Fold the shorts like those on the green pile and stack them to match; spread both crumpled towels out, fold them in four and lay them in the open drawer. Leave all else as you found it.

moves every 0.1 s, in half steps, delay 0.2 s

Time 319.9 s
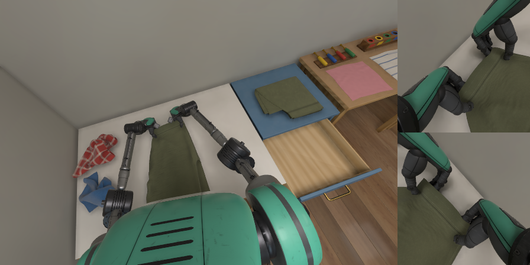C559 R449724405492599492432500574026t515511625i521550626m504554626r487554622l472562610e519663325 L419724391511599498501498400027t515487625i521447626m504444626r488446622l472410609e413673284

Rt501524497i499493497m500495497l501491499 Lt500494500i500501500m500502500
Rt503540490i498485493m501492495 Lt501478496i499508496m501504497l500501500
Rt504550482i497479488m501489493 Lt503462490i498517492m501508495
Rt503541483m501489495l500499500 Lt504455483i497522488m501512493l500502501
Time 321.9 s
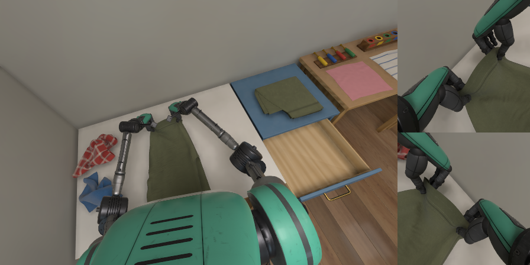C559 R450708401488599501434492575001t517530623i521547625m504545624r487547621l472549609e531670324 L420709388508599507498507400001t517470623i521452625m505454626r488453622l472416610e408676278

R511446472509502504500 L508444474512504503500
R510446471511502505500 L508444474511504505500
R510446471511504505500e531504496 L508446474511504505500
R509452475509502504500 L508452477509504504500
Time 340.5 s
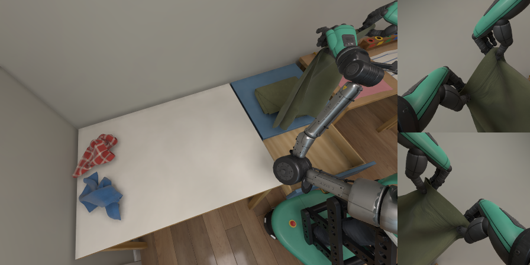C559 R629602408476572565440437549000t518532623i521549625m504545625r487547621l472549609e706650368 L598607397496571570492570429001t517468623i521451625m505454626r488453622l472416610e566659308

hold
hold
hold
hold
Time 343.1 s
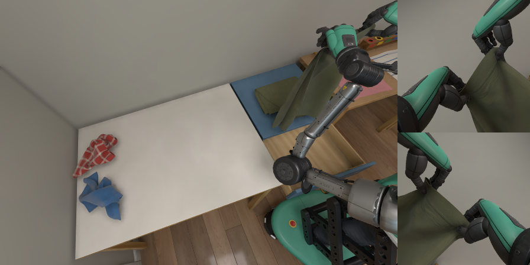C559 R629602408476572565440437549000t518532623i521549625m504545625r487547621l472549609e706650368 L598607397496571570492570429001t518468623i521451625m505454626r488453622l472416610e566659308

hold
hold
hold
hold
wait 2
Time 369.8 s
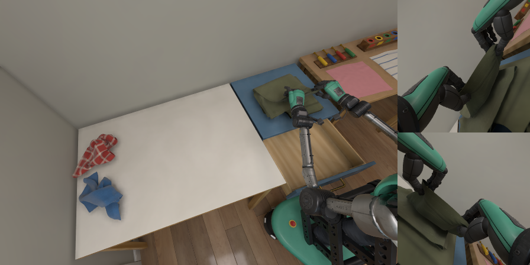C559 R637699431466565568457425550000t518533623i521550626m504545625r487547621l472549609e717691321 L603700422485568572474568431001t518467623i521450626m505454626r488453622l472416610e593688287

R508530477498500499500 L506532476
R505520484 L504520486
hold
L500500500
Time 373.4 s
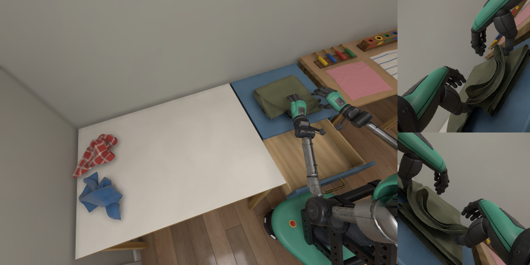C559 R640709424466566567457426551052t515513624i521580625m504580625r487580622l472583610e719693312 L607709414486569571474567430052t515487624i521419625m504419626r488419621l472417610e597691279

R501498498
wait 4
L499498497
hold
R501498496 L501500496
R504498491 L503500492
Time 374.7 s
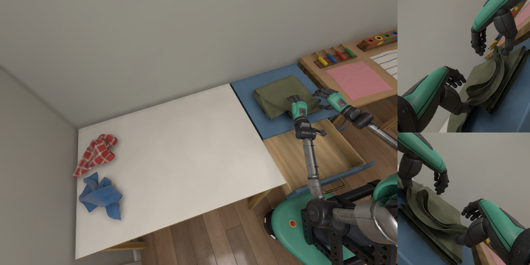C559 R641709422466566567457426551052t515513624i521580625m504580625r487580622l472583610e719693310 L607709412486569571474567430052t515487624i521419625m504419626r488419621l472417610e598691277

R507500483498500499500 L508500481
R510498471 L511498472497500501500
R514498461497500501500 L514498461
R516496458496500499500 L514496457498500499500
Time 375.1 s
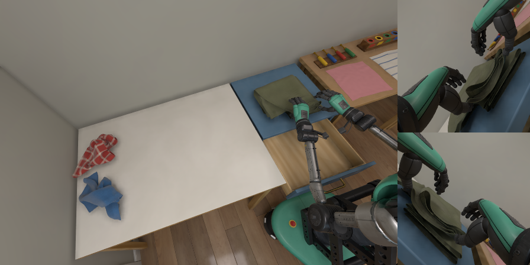C559 R642708418466566567457426551052t515513624i521580625m504580625r487580622l472583610e721693307 L609709408486569571474567430052t515487624i521419625m504419626r488419621l472417610e599692274

R516496458 L514498457497500498500
R513498458498500499500 L515498459
R513494466494500498500 L513492466494500498500
R510478473488500497500 L510476473488500497500
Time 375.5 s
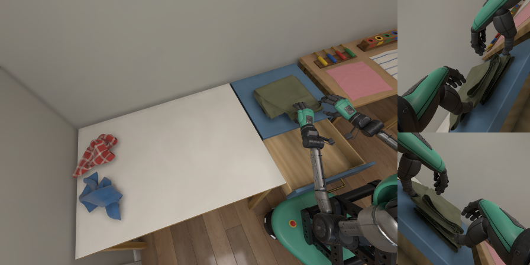C559 R646708409467568565456427553052t515513624i521580625m504580625r487580622l472583610e725693300 L612709399487571570474565429052t515487624i521419625m504419626r488419621l472417610e601693266

R509464479483500493500 L509464479483500493500
R507458483481500492500 L507460483481500492500
R507458483481500492500 L507458483481500492500
R507460483481500492500 L507458483480500494500
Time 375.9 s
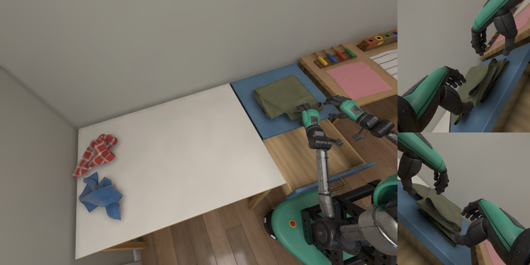C559 R648703403469575559454434560052t515513624i521580625m504580625r487580622l472583610e730692298 L614704393489577563477559423052t515487624i521419625m504419626r488419621l472417610e601693262

R503458488480500494500 L504458486480500494500
R500454500478500493500 L500454500479500491500
R497452512478500493500 L498452511479500491500e467490562
R495452516477500492500 L496452517477502492500e456484571
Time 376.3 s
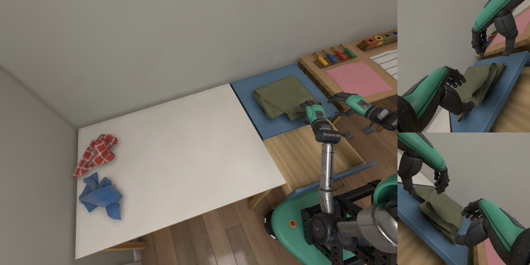C559 R649694399473584547451446568052t515513624i521580625m504580625r487580622l472583610e734692304 L615695389493586551479548415052t515487624i521419625m504419626r488419621l472417610e599693265

R495452516478500490500 L493452514477500492500e469482573
R496452514478500490500e467488572 L494450513478500493500e482480572
R496452514478500493500 L496450514478500493500e473472573
R496450514478500493500 L496452514477500492500e469466573
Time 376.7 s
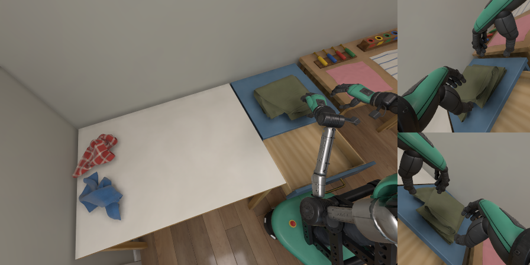C559 R648685402478592532448461576052t515513624i521580625m504580625r487580622l472583610e729691317 L614685392498593536482535408052t515487624i521419625m504419626r488419621l472417610e592690279

R496458514481500492500 L495460511481500492500e479470561
R497478508 L497478508491500496500
hold
L501498498
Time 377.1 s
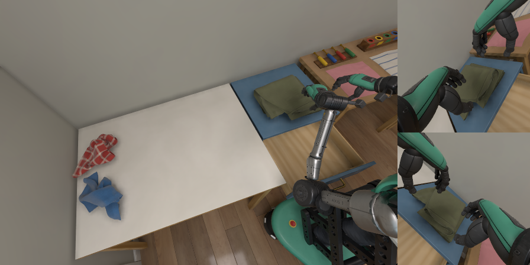C559 R647675404483597519447475581052t515513624i521580625m504580625r487580622l472583610e721687332 L613676394503598522483522404052t515487624i521419625m504419626r488419621l472417610e587684294

R501498498
hold
hold
hold
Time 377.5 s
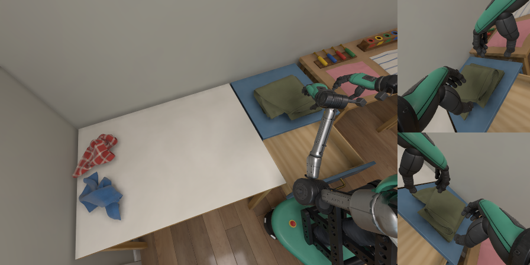C559 R647675404483597519447475581052t515513624i521580625m504580625r487580622l472583610e720687333 L613676394503598522483522404052t515487624i521419625m504419626r488419621l472417610e587683295

L500500500
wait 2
B499502500
L500500500 B496508500
B490519499
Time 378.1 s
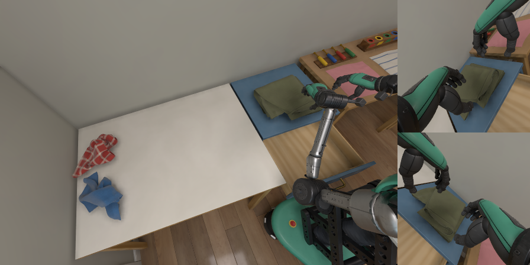C559 R647675404483597519447475581052t515513624i521580625m504580625r487580622l472583610e720687333 L613676394503598522483522404052t515487624i521419625m504419626r488419621l472417610e587683295

B485528499
B482534499
B482535499
B484531499
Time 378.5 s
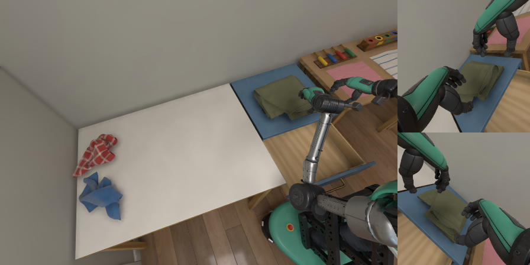C559 R641676397483597518447475581052t515513624i521580625m504580625r487580622l472583610e715687327 L607676388503598521483521404052t515487624i521419625m504419626r488419621l472417610e582683289

B488522499
B494511499
B499504500
B501505500
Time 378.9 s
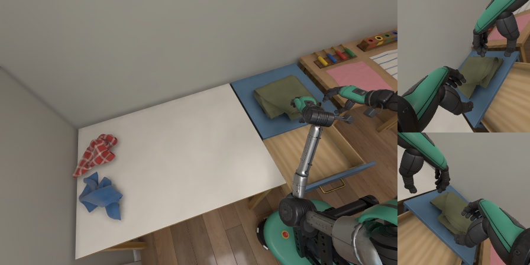C559 R631675386483597519447475581052t515513624i521580625m504580625r487580622l472583610e705687316 L597676377503598522482522404052t515487624i521419625m504419626r488419621l472417610e572683279

B500512500
B500520500
B500527500
B500532500
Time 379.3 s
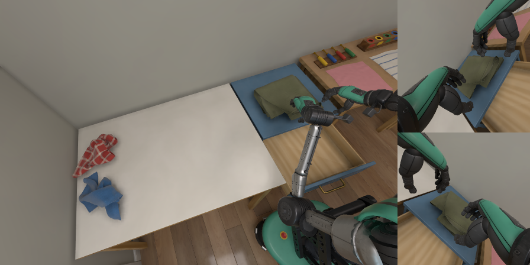C559 R630676387482597518447475581052t515513624i521580625m504580625r487580622l472583610e702687315 L596676377502598521482521404052t515487624i521419625m504419626r488419621l472417610e569683278

B500537500
B500542500
B500546500
B500550500
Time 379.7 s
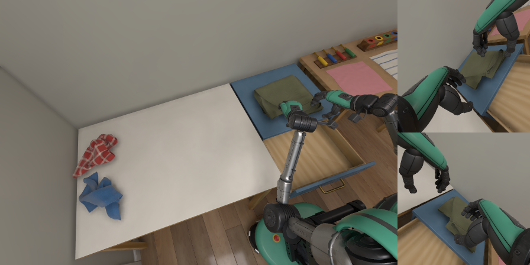C559 R615675381483597519447475581052t515513624i521580625m504580625r487580622l472583610e690687310 L581676372503598522482522404052t515487624i521419625m504419626r488419621l472417610e557683273

B500554500
B500557500
B500559501
B500561501
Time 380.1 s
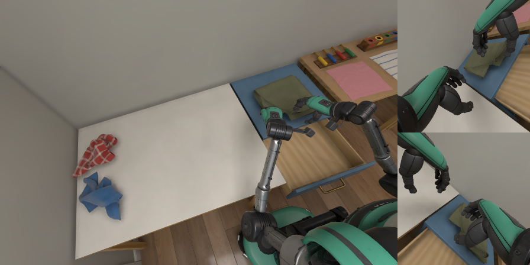C559 R594675374483597519447475581052t515513624i521580625m504580625r487580622l472583610e670687303 L560676365503598522482522404052t515487624i521419625m504419626r488419621l472417610e536683266

B500562500
B500563500
B500563500
B500561500
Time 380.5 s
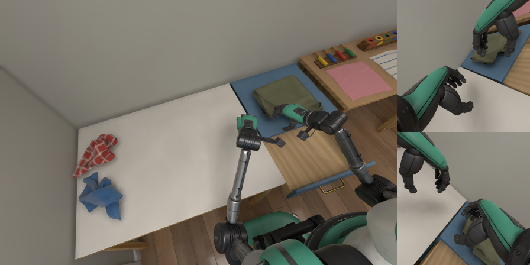C559 R569675366483597519447475581052t515513624i521580625m504580625r487580622l472583610e645687295 L535676356503598522482522404052t515487624i521419625m504419626r488419621l472417610e512683258

B500559500
B500557500
B500555500
B500552500
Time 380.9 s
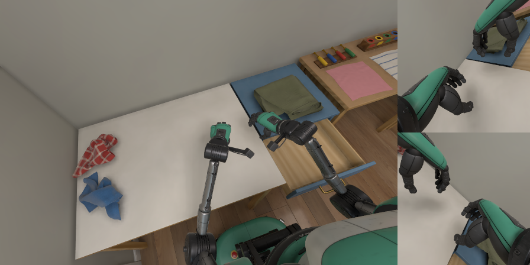C559 R544675357483597519447475581052t515513624i521580625m504580625r487580622l472583610e620687287 L510676348503598522482522404052t515487624i521419625m504419626r488419621l472417610e487683249

B500548500
B500543500
B500538500
B500532500
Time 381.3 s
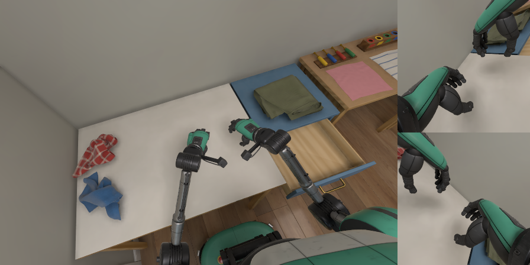C559 R523675350483597519447475581052t515513624i521580625m504580625r487580622l472583610e599687279 L489676341503598522482522404052t515487624i521419625m504419626r488419621l472417610e466683242

B500527500
B500521500
B500515500
B500508500
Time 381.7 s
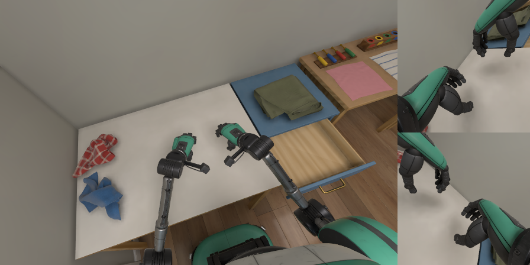C559 R511675346483597519447475581052t515513624i521580625m504580625r487580622l472583610e585687275 L477676336503598522482522404052t515487624i521419625m504419626r488419621l472417610e452683237

B501504500
B507508500
B516517500
R492502502498500499500 B524527500
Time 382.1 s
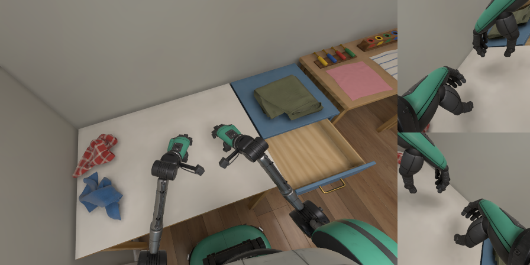C559 R508675345483597519447475581052t515513624i521580625m504580625r487580622l472583610e581687273 L474676335503598522482522404052t515487624i521419625m504419626r488419621l472417610e448683236

B531534500
R488502504 B535539500
B536540500
B534537500
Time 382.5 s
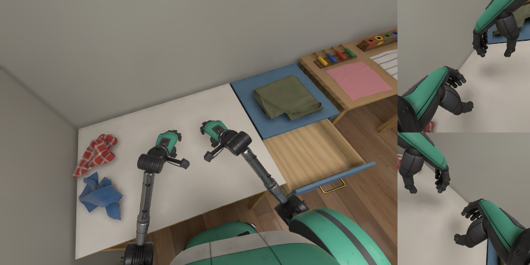C559 R493675351483597518447475581052t515513624i521580625m504580625r487580622l472583610e568687279 L459676342503598522482522404052t515487624i521419625m504419626r488419621l472417610e435683241

B529532499
B522525499
B514515500
hold
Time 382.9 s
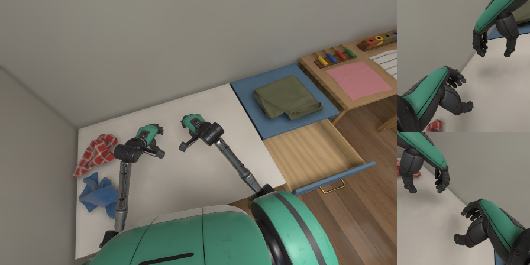C559 R474676360483597518447476581052t515513624i521580625m504580625r487580622l472583610e548687288 L440676351503598521482522404052t515487624i521419625m504419626r488419621l472417610e415683250

hold
hold
hold
hold
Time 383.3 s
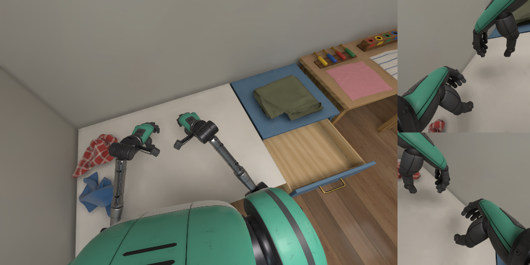C559 R471675361483597518447475581052t515513624i521580625m504580625r487580622l472583610e544687290 L437676352503598522482522404052t515487624i521419625m504419626r488419621l472417610e411683252

hold
hold
hold
R514504497500498500500 L485512478497486501500t500499500i500501500m500501500r500501500l500499499
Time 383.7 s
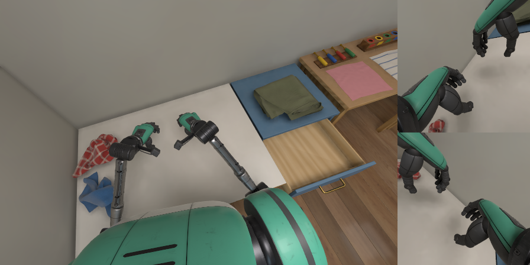C559 R471676361483597518447475581052t515513624i521580625m504580625r487580622l472583610e544687290 L437676352503598522482522404052t515487624i521419625m504419626r488419621l472417610e411683252

R521510497499496497500 L464526460496472499500t500495500i500505500m500505500r500505500l500503499
R524514497498496496500 L454532453494466498500l500504500
R525512498498496496500 L454530453494466498500t500495500i500505500m500505500r500505500l500506500
R525512498498496496500 L456530454494466498500t500495499m500502499
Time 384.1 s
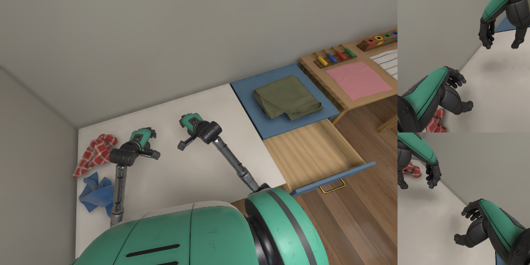C559 R474677361484597518445476580052t515513624i521580625m504580625r487580622l472583610e546687289 L432680346501598520495520402047t515484625i521422625m504422626r488422622l472419609e411685248

R525514498498496496500 L456530454494464498500t501483497i500508499m500505499
R525514498499496497500 L457532453494466498500t500498500i500501500m500501500
R525514498499496497500 L457532453493466500500t500504501
R525514498498496496500 L456530454493466500500
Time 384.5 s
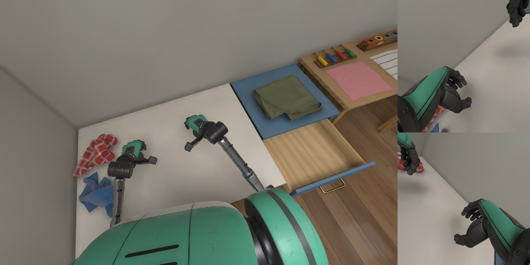C559 R480680360486598516443479579052t515513624i521580625m504580625r487580622l472583610e550687287 L422687337498599515521516403029t516473623i521429625m504427625r488425622l472424609e411688237

R525512498498498496500 L456530454493466500500
R525514498498498496500 L456532454493466500500
R525514498498496496500 L458532451494466498500
R525514498499490497500 L462526441494470498500
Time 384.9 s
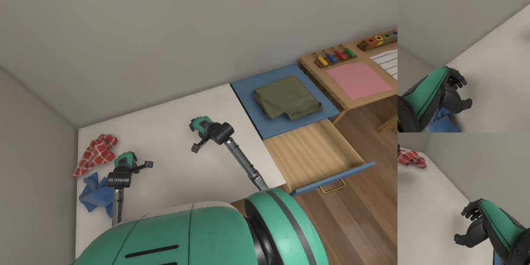C559 R485683359488598514440481578052t515513624i521580625m504580625r487580622l472583610e555687285 L412693326496599510545511411038t515480625i521427625m504426625r488425622l472424609e413690228

R527514496501484498500 L470522430495474497500
R527512496500482500500 L471520424495476497500
R528514497500482500500 L472520422495478497500
R525514498500482500500 L471518424495478497500
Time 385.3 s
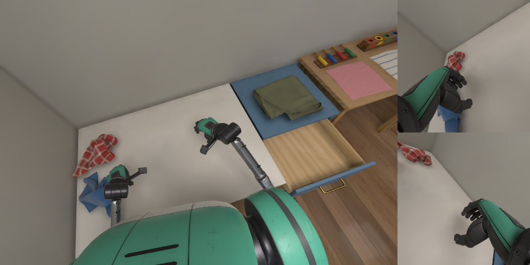C559 R491686359488598513433482572052t515513624i521580625m504580625r487580622l472583610e560687282 L405699313496600506563507423038t515480625i521427625m504426625r488425622l472424609e415691217

R525514498500484500500 L473518425495476497500
R525514498500484500500 L473520425495476497500
R525514498500484500500 L473518428495478497500
R516508498500490500500 L482512455
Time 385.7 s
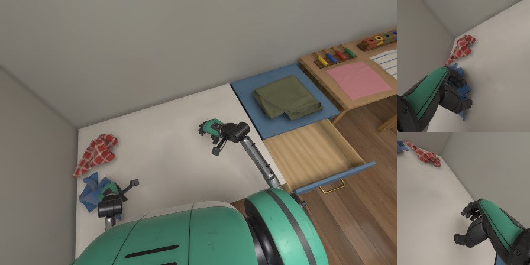C559 R496689358487598512425482563052t515513624i521580625m504580625r487580622l472583610e567685280 L398703296499600502575502434038t515480625i521427625m504426625r488425622l472424609e419689202

R506504499 L494504484497496501500
hold
L501500503
L500502500
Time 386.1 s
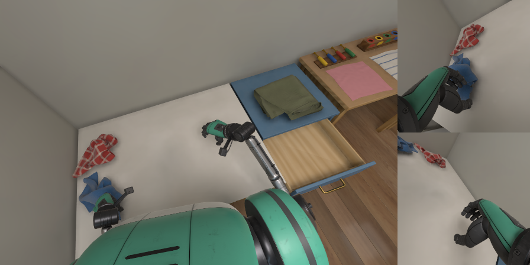C559 R499691357486598511421482559052t515513624i521580625m504580625r487580622l472583610e570684279 L395705288500600500581500441038t515480625i521427625m504426625r488425622l472424609e422686193

L494512487
L486524474
L482530469
L482530469e504476457
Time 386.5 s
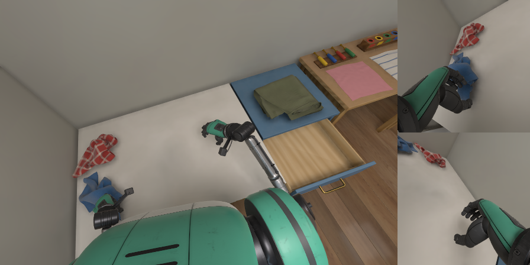C559 R499691358486598511421482559052t515513624i521580625m504580625r487580622l472583610e570684279 L394707287499600500580500441038t515480625i521427625m504426625r488425622l472424609e423686192

L482530469
L485530471
L492530480
L497528493
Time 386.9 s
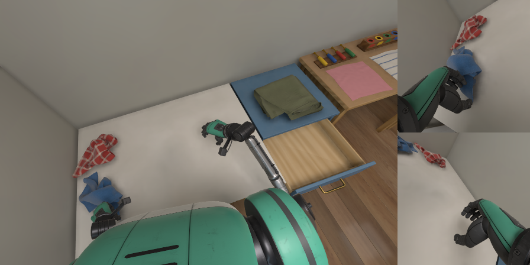C559 R499691358486598511421482559052t515513624i521580625m504580625r487580622l472583610e570684279 L390714280500600500580500441038t515480625i521427625m504426625r488426622l472424609e424681183

L500528500
L500530500
L500530500
L500526500
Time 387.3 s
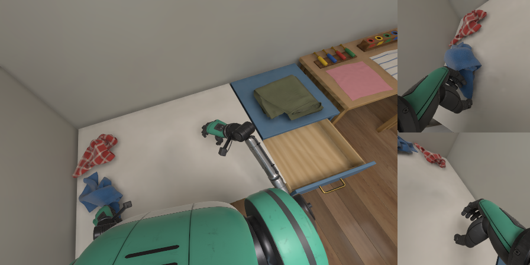C559 R499691358486598511421482559052t515513624i521580625m504580625r487580622l472583610e570684279 L390720278499600500580500441038t515480625i521427625m504426625r488425622l472424609e426679180

L500516500
hold
Li500499500
hold
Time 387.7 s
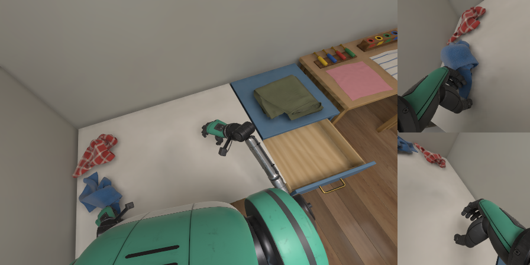C559 R499690357486598511421482559052t515513624i521580625m504580625r487580622l472583610e570684279 L390724279499600500581501441038t515480625i521426625m504426625r488425622l472424609e427679180

hold
Lt500495500i500503501m500504501r500504500l500505500
L501502498i500504501r500505500l500506500
L501502498499500497500t500495500i500504500m500505500r500505500l500505500
Lt500495500i500507500m500506500r500505500l500505500
Lt500496500i500507500m500506500r500505500l500505500
Lt500495500i500506500m500505500r500505500l500505500
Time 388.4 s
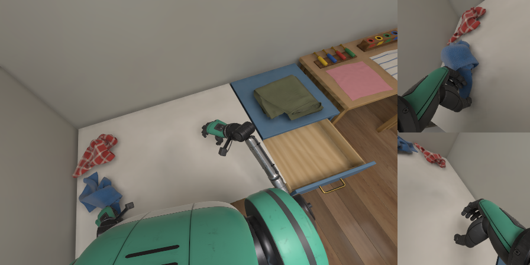C559 R499691358486598511421482559052t515513624i521580625m504580625r487580622l472583610e570684279 L390724279499600500581501441031t515475625i521429626m504430626r488430622l472429609e427679179

Lt500495500i500507500m500506500r500505500l501505500
Li500507500m500506500r500505500l501505500
Lt499495500i500507500m500505500r500505500l500505500
Lt499495500i500508499m500506500r500505500l500505500
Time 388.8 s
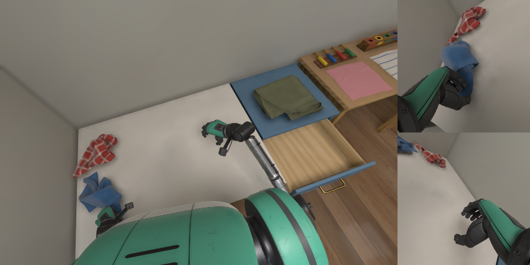C559 R499691358486598511421482559052t515513624i521580625m504580625r487580622l472583610e570684279 L390724279499600500580501441019t516470625i521436626m504436625r488436622l472435609e427679179

Lt500495500i500508499m500505500r500505500l500505500
Lt500495500i500507500m500505500r500505500l500505500
Lt500495500i500505500m500506500r500505500l500505500
Lt500494500i500506499m500505500r500505500l500505500
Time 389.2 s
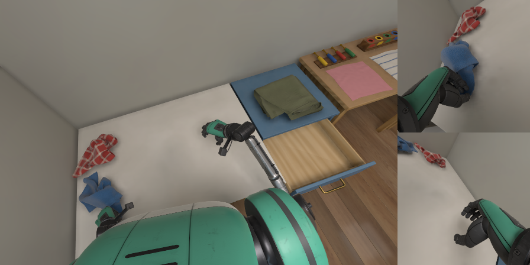C559 R499691358486598511421482559052t515513624i521580625m504580625r487580622l472583610e570684279 L390724279500600500580500441005t515464625i521446626m504443626r488443622l472442609e427679179

Lt500493500m500506500r500505500l500505500
Lt500493500m500506500r500505500l500505500
Lt500493499i500501500m500502499r500504500
Lt502478492i498511495m501507496
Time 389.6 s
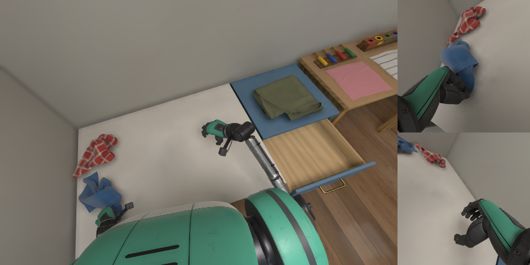C559 R499691358486598511421482559052t515513624i521580625m504580625r487580622l472583610e570684279 L390724278500600500580500441000t515460626i521451625m504448626r488449622l472448609e427679180

Lt504463483i497520491m501511494
Lt506455474i497525487m502514493
Lt508459476m502512494
L499492504
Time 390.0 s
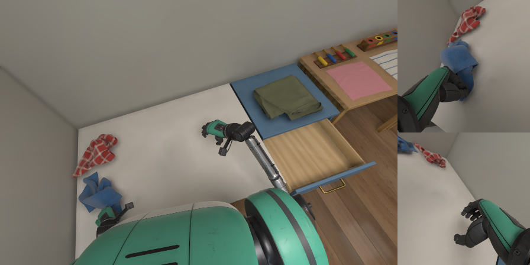C559 R499691358486598511421482559052t515513624i521580625m504580625r487580622l472583610e570684279 L390724278500600500580500441000t513454625i521449626m503452625r488453622l472451609e427679180

L500468514
L502450525502502501500m502512493
L509450534502506504500i496524487
L515458539504508505500
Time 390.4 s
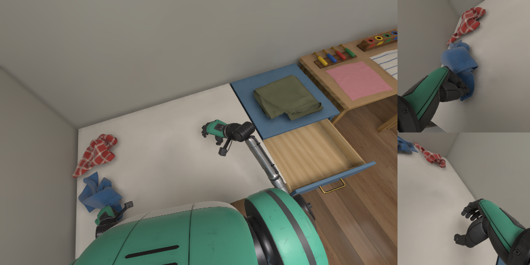C559 R499691357486598511421482559052t515513624i521580625m504580625r487580622l472583610e570684279 L390722280500600500581500441000t513450623i522451625m503452625r488453622l472451609e426680181

L517462540504508505500e479514529
L518462538506510506500t502505501i499499500m500498500r500496500l500498500
L515462539506510506500t502507501i499498500l500496500
L515464539504508505500
